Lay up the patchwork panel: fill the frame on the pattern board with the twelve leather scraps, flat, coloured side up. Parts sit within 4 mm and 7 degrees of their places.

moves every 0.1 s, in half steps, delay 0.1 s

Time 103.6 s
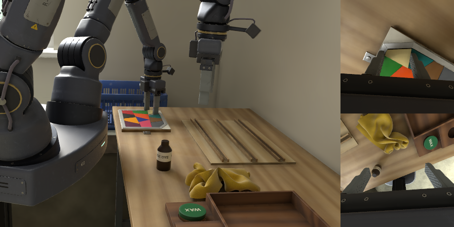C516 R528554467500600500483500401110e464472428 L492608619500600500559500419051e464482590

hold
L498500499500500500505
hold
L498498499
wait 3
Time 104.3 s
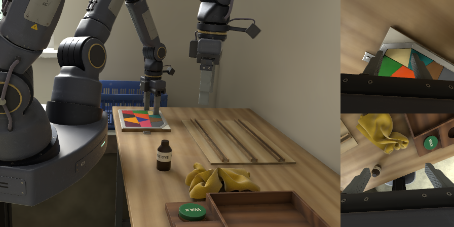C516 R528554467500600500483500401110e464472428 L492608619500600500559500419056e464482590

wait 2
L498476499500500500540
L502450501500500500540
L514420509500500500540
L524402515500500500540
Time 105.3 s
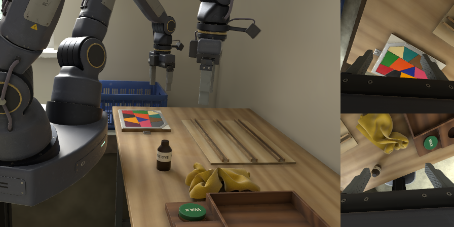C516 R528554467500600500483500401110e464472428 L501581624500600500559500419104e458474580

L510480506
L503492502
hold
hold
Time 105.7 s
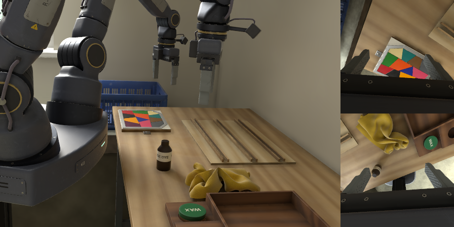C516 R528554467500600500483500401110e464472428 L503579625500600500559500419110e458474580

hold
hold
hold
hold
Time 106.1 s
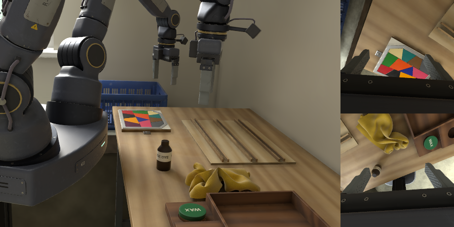C516 R528554467500600500483500401110e464472428 L503579625500600500559500419110e458474580

hold
hold
hold
hold
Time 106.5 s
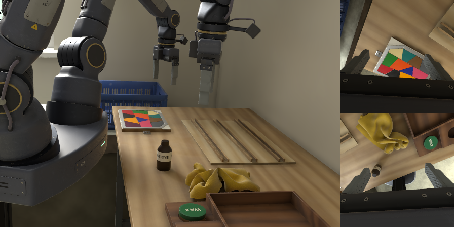C516 R528554467500600500483500401110e464472428 L503579625500600500559500419110e458474580

done
